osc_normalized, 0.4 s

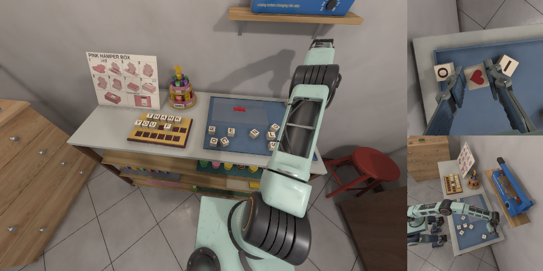R 672 -320 920, 3 -24 -97, -99 -15 0, 33. Base. Camera -7 143 1431, 59 7 -81, 12 -99 0

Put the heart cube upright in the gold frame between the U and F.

[-0.156, 0.533, 0.106, 0.005, 0.002, 0.528, 0.61, 0.000, 0.000, 0.000]
